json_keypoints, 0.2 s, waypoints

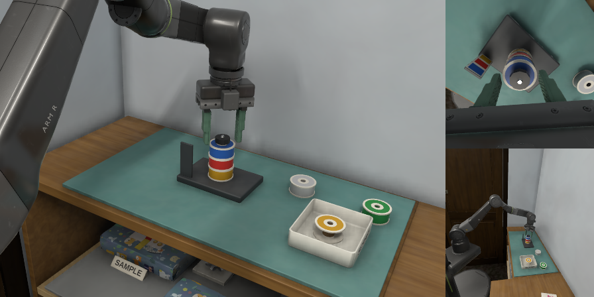R 484 -520 898, 0 0 -100, -16 -99 0, 58. Base. Camera -321 -124 1311, 80 -40 -44, -42 -91 5
{"arm": {"points": [483.5, -520.7, 1018.2, 489.9, -481.8, 898.3, 477.6, -559.0, 898.1]}, "base": [0.0, 0.0, 0.000]}

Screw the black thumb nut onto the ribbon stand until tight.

{"arm": {"points": [483.5, -520.7, 1018.1, 490.4, -480.7, 898.2, 477.2, -559.9, 897.9]}, "base": [-0.1, 0.1, 0.000]}
